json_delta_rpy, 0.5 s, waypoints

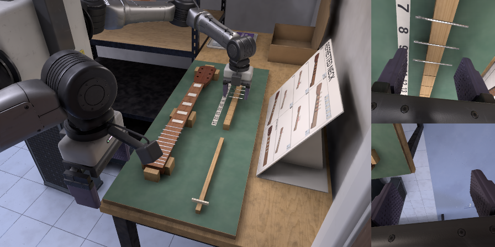R 380 -301 274, 0 0 -100, 0 -100 0, 94. L 518 346 63, 0 0 -100, 100 -2 0, 66. Base. Camera 606 -572 638, -23 75 -62, 96 29 -1

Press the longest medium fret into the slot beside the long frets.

{"right": {"position": {"x": 0.3, "y": 0.1, "z": 0.1}}, "left": {"position": {"x": 0.2, "y": 0.2, "z": -10.4}, "rotation": {"roll": 0.1, "pitch": -0.1, "yaw": 0.0}}, "base": {"forward": 0.0, "left": -0.1, "turn_left": 0.0}}
